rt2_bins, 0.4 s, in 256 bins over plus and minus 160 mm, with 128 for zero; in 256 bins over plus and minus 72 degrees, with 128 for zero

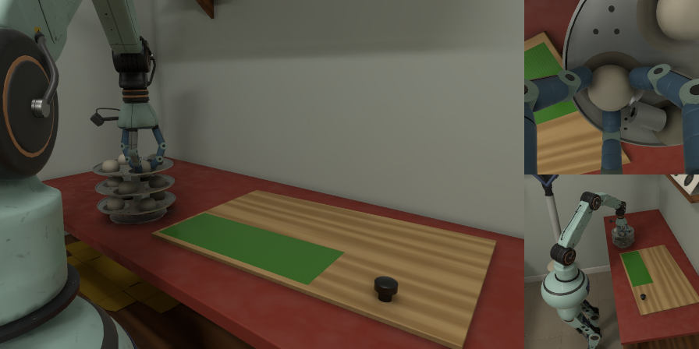R 404 436 147, -1 -1 -100, 75 66 -1, 36, tips 0 -27 146, 22 13 146, -22 13 146. Base. Camera -78 -383 362, 72 64 -26, 66 -75 -1

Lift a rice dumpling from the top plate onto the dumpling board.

0 129 127 143 128 128 128 222 128 130 127 126 127 127 130 127 127 128 128 128
